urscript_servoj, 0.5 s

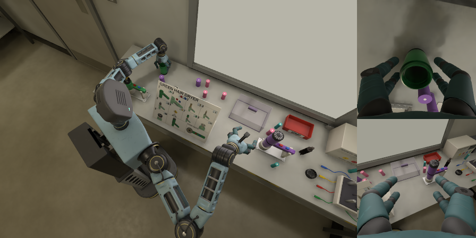R joints 94 107 -69 133 -100 60 -59, 460 -394 1171, 82 0 -58, 1 -100 0, 74, tips 19 -45 131, 19 45 131, -19 45 131, -19 -45 131. L joints 54 43 -41 59 -123 95 -57, 561 412 867, 0 0 -100, 50 -87 0, 68, tips 19 42 131, 19 -42 131, -19 -42 131, -19 42 131. Torso joints 698. Base. Camera 61 -414 1997, 25 33 -91, 77 -64 -2
servoj([1.6444, 1.8746, -1.2058, 2.3228, -1.7379, 1.0482, -1.0368]) # right
rq_move(86) # right
set_thumb([0.019, -0.045, 0.131]) # right
set_index([0.019, 0.045, 0.131]) # right
set_middle([-0.019, 0.045, 0.131]) # right
set_ring([-0.019, -0.045, 0.131]) # right
servoj([0.9437, 0.7504, -0.7152, 1.0358, -2.1488, 1.6526, -0.9869]) # left
rq_move(100) # left
set_thumb([0.019, 0.042, 0.131]) # left
set_index([0.019, -0.042, 0.131]) # left
set_middle([-0.019, -0.042, 0.131]) # left
set_ring([-0.019, 0.042, 0.131]) # left
set_torso([0.698])
set_base([0.000, 0.000, 0.0000])

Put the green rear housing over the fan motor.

rq_move(85) # right
servoj([0.9429, 0.7515, -0.7147, 1.0377, -2.1490, 1.6519, -0.9861]) # left
rq_move(171) # left
set_thumb([0.019, 0.027, 0.131]) # left
set_index([0.019, -0.026, 0.131]) # left
set_middle([-0.019, -0.027, 0.131]) # left
set_ring([-0.019, 0.028, 0.131]) # left
set_base([0.000, 0.000, -0.0001])
